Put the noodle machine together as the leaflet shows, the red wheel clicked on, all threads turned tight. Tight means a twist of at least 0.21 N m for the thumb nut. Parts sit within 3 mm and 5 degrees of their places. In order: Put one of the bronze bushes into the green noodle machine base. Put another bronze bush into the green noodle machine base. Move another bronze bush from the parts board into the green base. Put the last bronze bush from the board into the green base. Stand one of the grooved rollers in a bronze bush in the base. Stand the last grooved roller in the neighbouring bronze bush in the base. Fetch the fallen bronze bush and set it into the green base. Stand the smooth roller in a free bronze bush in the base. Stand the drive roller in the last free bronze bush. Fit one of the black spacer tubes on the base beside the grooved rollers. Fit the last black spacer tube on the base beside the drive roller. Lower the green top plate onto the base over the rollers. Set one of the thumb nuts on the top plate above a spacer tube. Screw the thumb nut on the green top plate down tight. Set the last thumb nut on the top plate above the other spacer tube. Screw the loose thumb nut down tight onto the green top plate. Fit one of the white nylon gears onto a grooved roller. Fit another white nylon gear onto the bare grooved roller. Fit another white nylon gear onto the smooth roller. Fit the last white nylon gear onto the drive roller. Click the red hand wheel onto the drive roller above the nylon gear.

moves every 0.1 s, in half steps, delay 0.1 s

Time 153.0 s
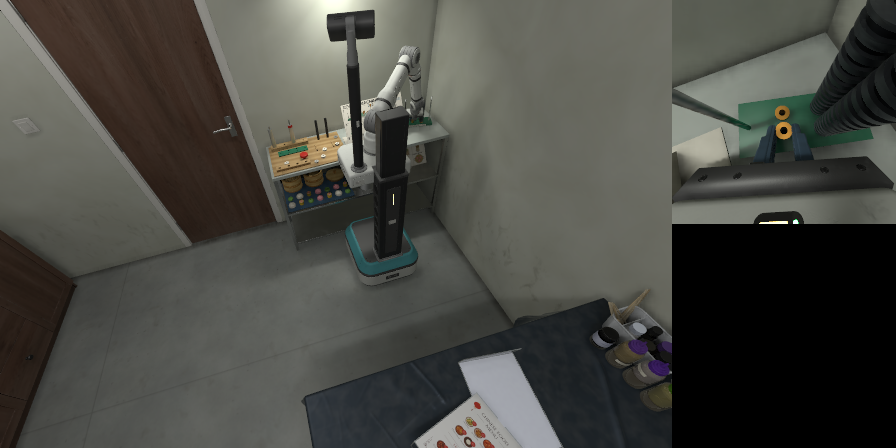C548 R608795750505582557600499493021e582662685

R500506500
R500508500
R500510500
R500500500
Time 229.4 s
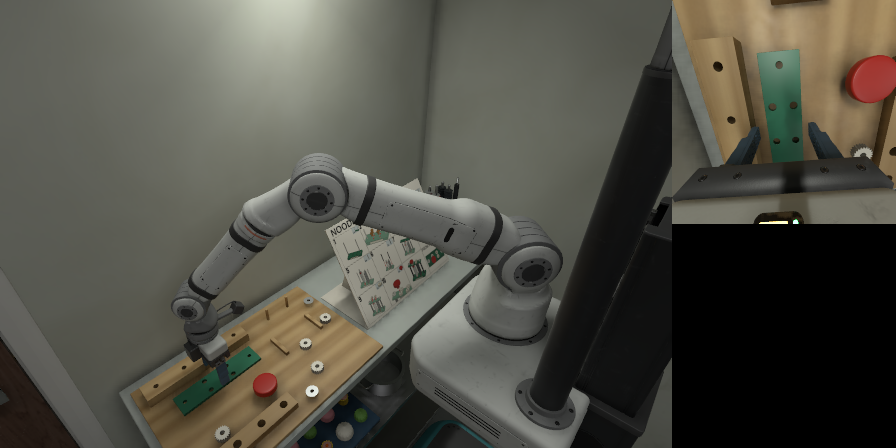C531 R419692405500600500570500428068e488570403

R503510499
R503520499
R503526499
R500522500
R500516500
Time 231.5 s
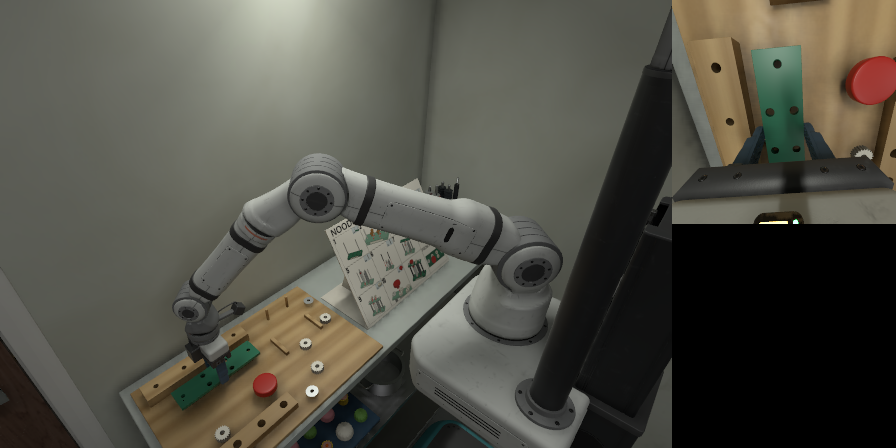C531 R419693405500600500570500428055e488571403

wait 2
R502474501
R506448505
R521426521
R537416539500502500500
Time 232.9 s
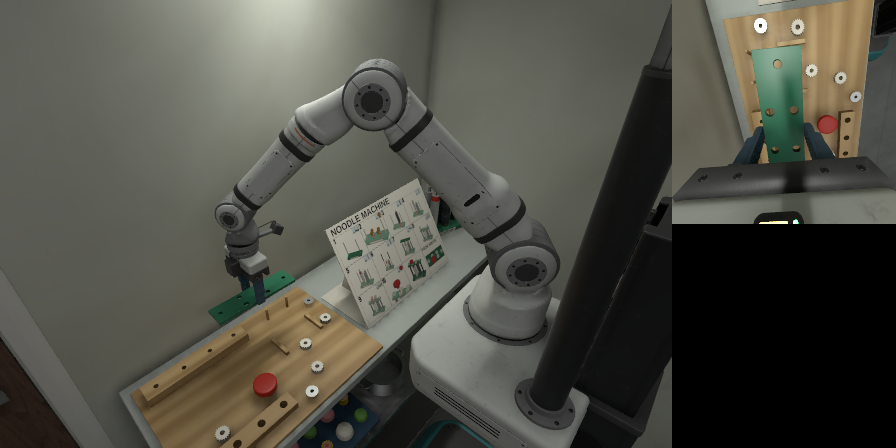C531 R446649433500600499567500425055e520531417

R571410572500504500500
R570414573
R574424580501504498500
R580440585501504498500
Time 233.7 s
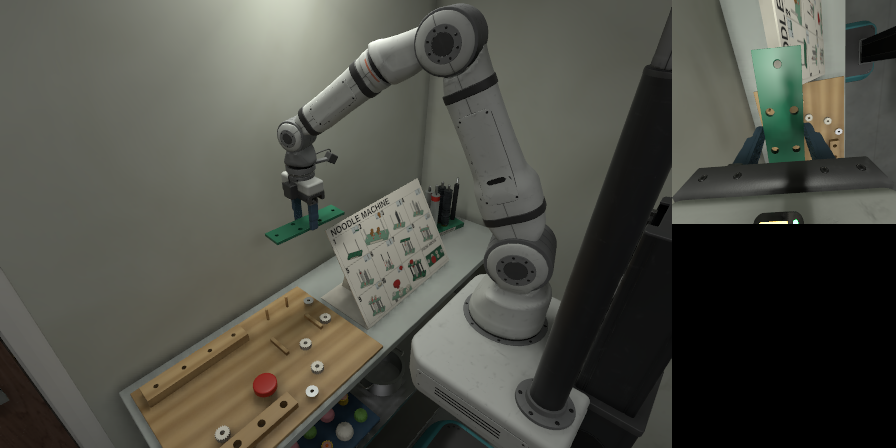C531 R479625467499600499563500422055e548517425

R591500599501504498500
R591498599501504498500
R592498597500506500500
R592498597
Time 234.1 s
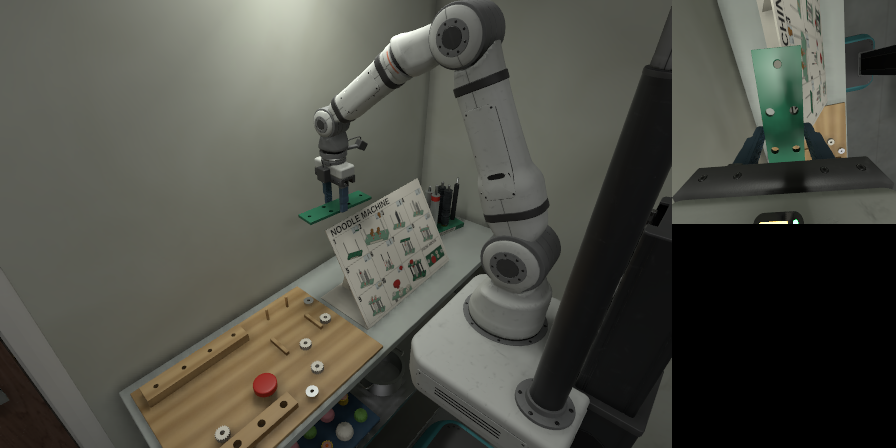C531 R501625490500600499560499420055e554517431

R591500599503504499500
R593500599501504498500
R593500599501504498500
R593500599500504500500
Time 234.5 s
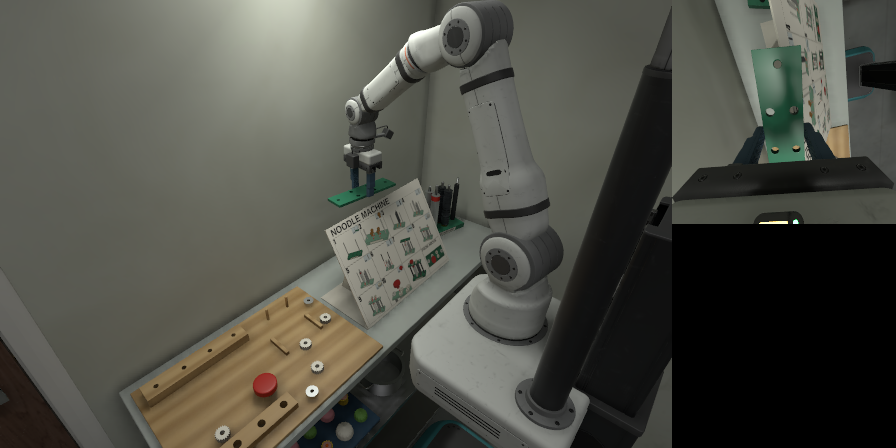C531 R518625508500600499558499418055e560519440

R591500599500504500500
R591498599501506498500
R593498599
R591500599502504501500
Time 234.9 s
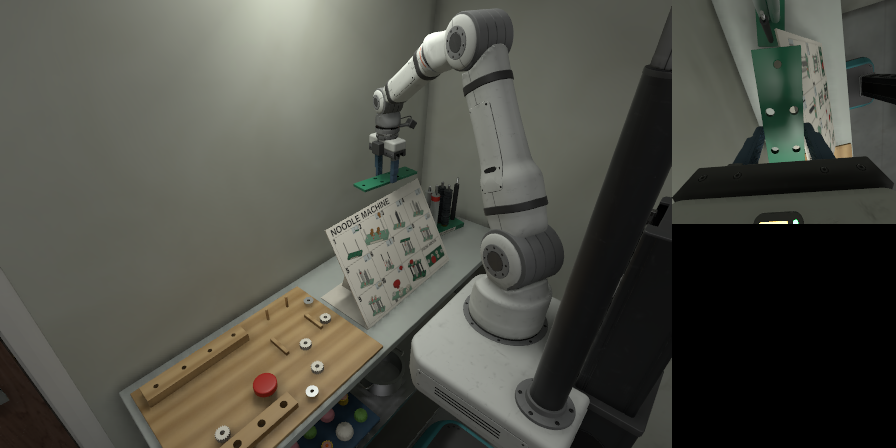C531 R540625531500600499555499416055e565524452

R591500599502504501500
R591502599500504500500
R592508597501504498500
R590518596501506498500
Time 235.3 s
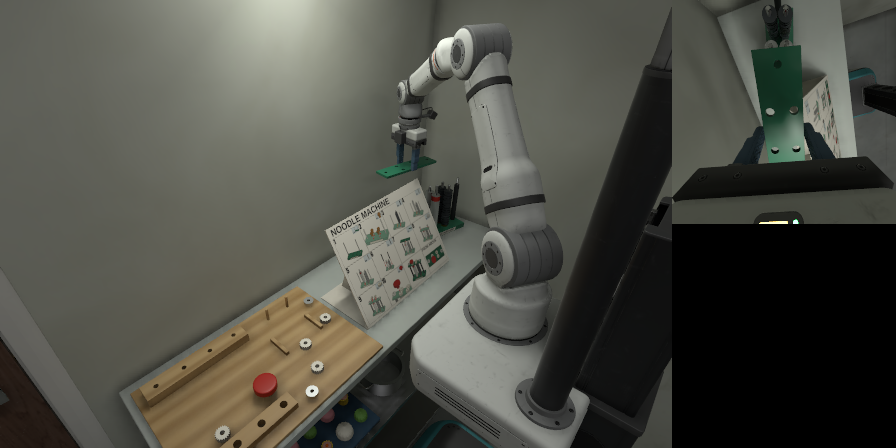C531 R557625549499600499552499415055e572532466

R586536592
R580556585502504501500
R568568573
R555568558500502500500
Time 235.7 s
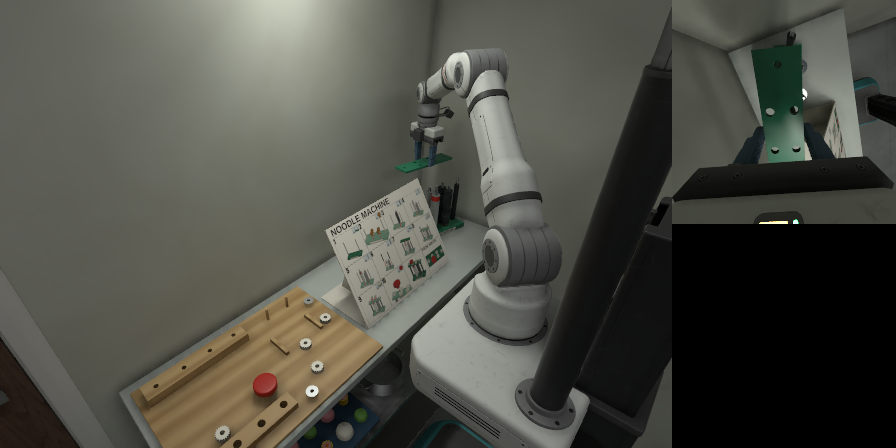C531 R575634567499600499550500413055e579547481

R534560537501502498500
R518548519
R506524507
R502506501
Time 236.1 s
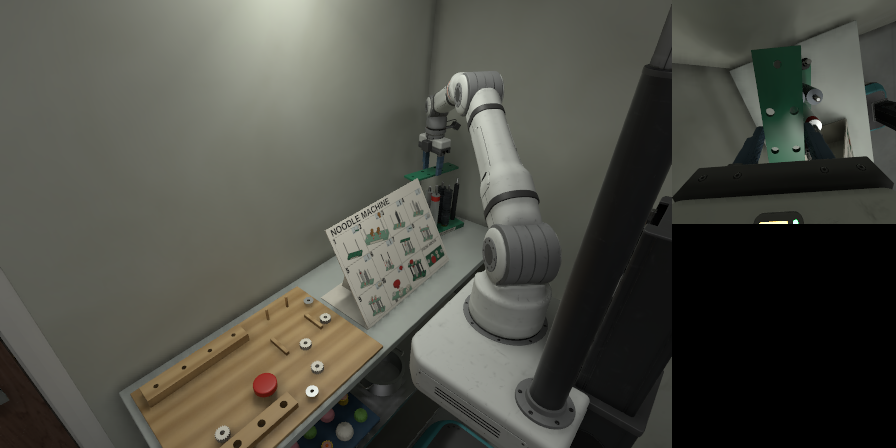C531 R581646574500600499549499413055e581556487

hold
hold
hold
R505498489
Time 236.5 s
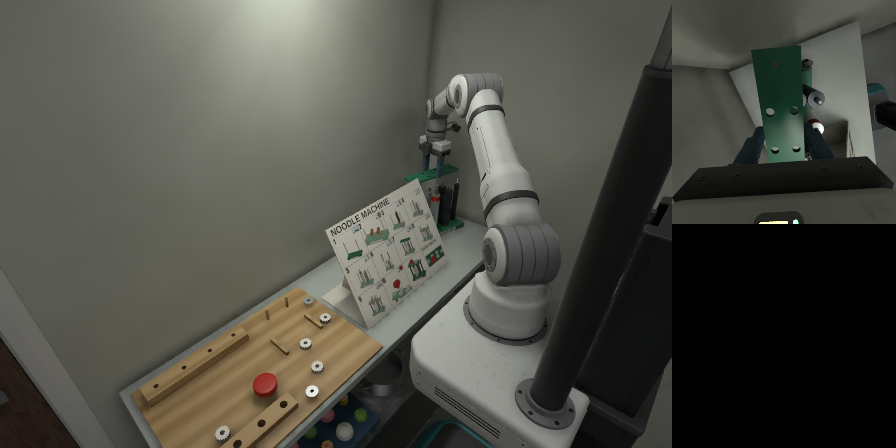C531 R581647574500600499549500413055e581556487

R511500476
R518502466
R519502463
R517502468
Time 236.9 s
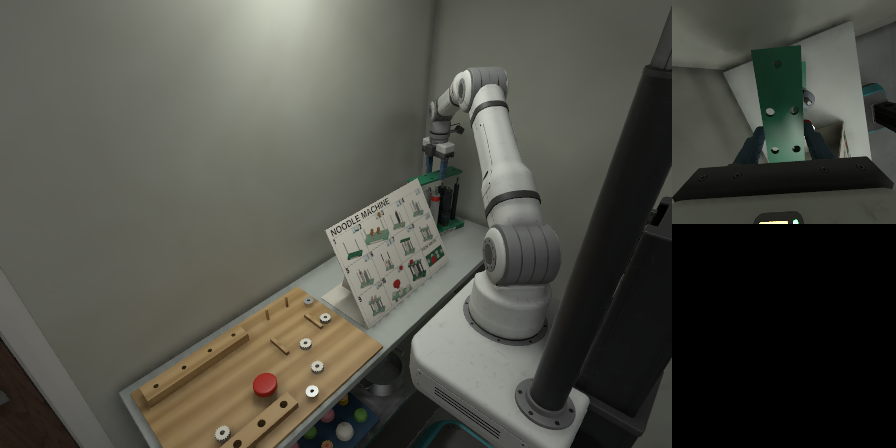C531 R585647568500600500549500413055e583551483

R513500475
R508498486
R504498491
hold
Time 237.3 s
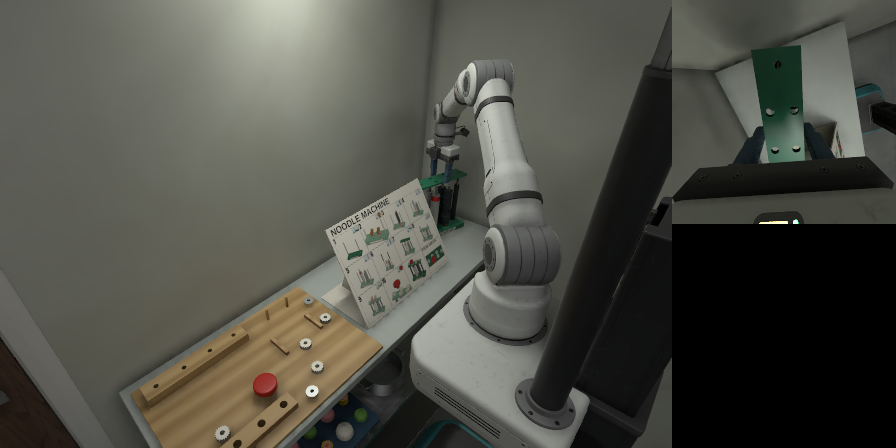C531 R586648565500600500549500413055e584548481

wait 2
R502500501
R502502501502500501500
R503506499
R501506498
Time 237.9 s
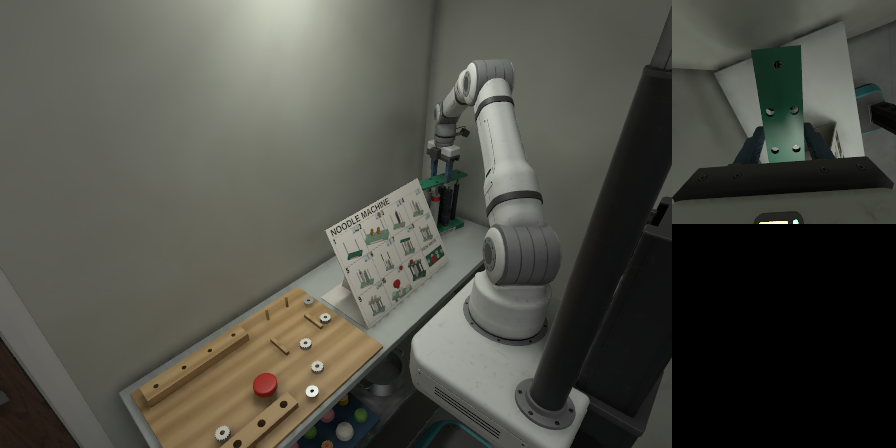C531 R587648565500600500549500413055e584548481

R500508500
R500508500
R500508500
R500508500
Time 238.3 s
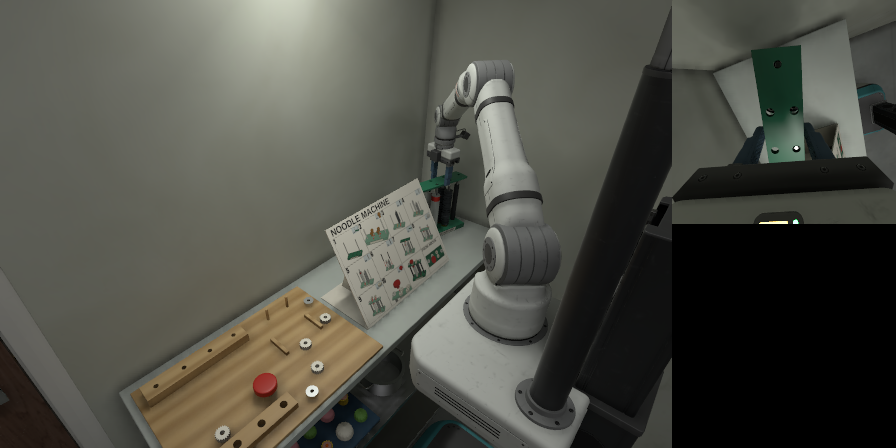C531 R587650565500600500549500413055e584549482

R500510500
R500508500
R500508500
R500508500
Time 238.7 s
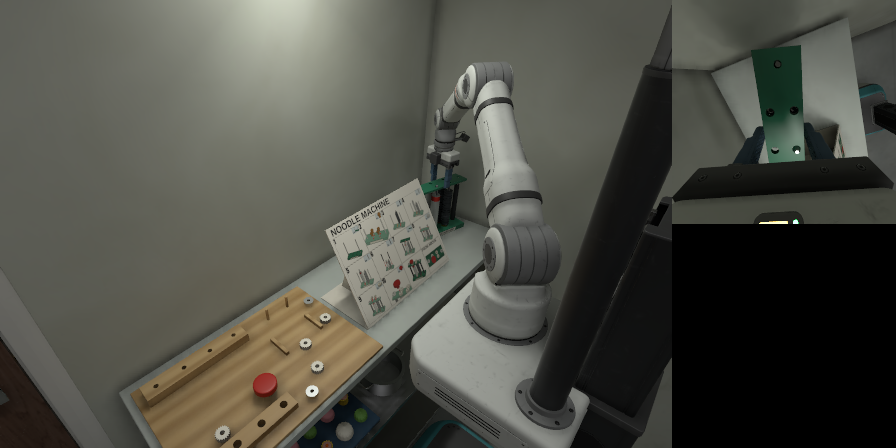C531 R587653565500600500549500413055e584550482

R501508498
R501508498
R501508498
R500508500
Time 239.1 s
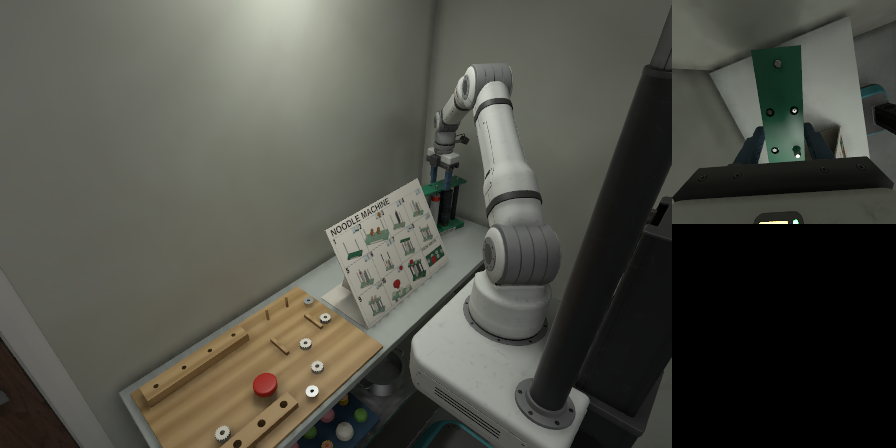C531 R587655565500600500549500413055e584551483

R500510500
R498510499
R498508499
R500508500
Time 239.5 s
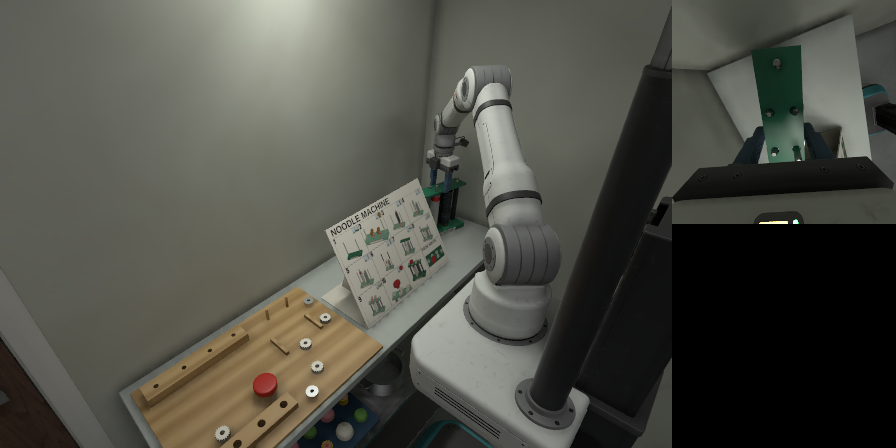C531 R587657565500600500549500413055e584552484

hold
R501502498
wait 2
R500498500
hold
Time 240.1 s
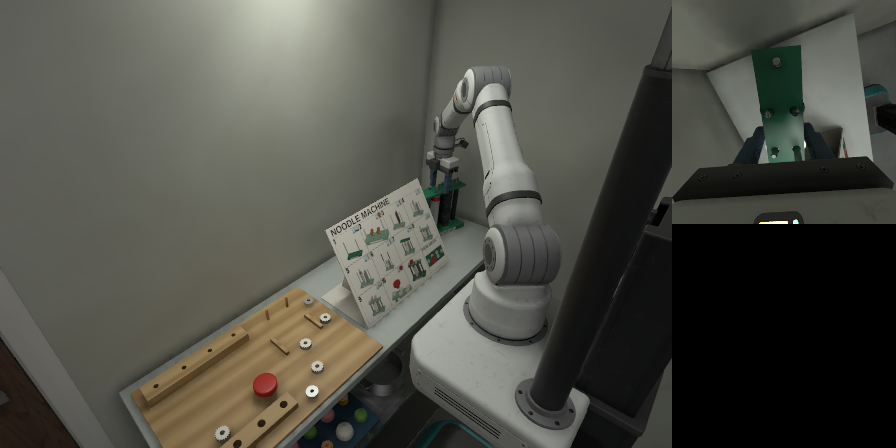C531 R587658565500600500549500413055e584552484

hold
hold
R500500500500500500510
R500500500500500500509
hold
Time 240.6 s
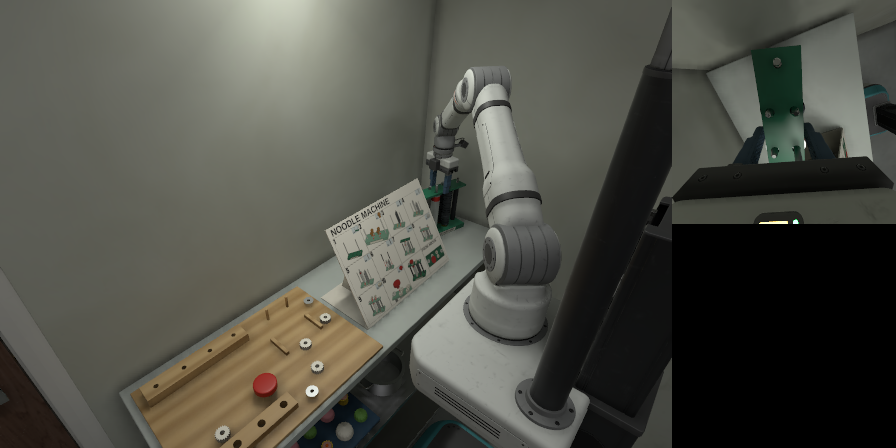C531 R587658565500600500549500413064e584552484

hold
hold
R501482498
R501458498
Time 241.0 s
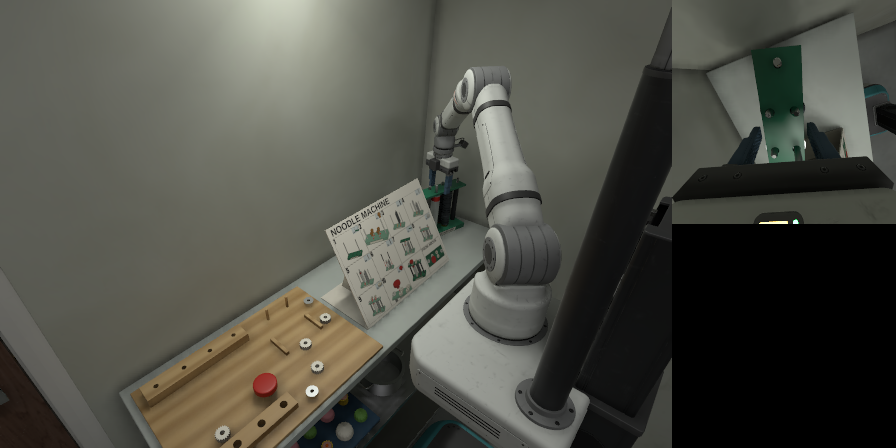C531 R587656565500600500549500413064e584551484

R493426492
R480406482500498500500
R456404462500494500500
R432416441500492500478
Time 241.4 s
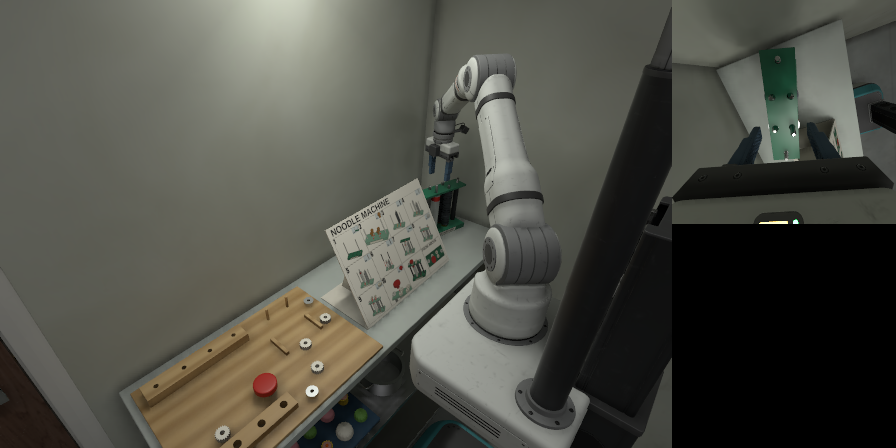C531 R582639561500600501550501414064e582541476

R413434425498490499500
R405450419498488499500
R400470415500488500500
R396484414499488502500
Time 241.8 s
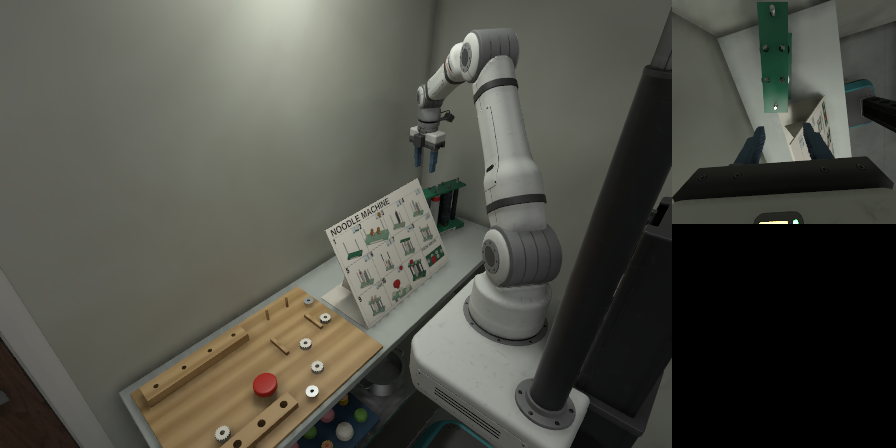C531 R563628545500600501557500418045e573528461

R397492412497488501500
R396496414498486499500
R396496414500486500500
R397496412499488502500
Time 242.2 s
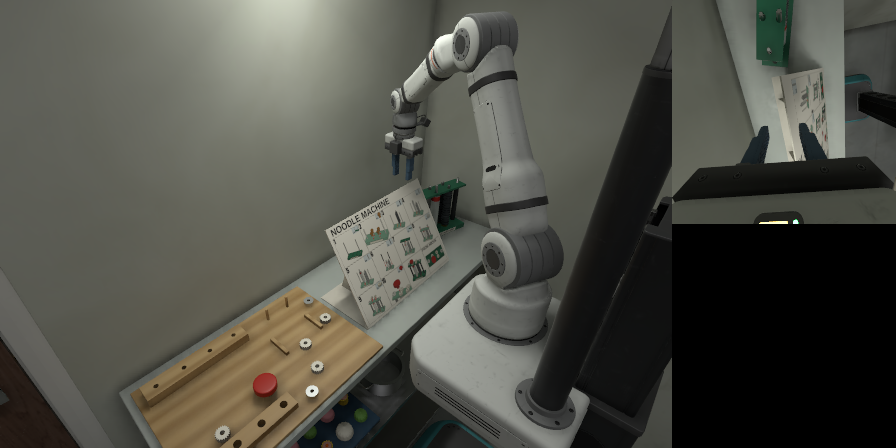C531 R541627526501600500565500424042e566522449

R397496412499488502500
R396496414499488502500
R396496414499488502500
R396496414498488499500
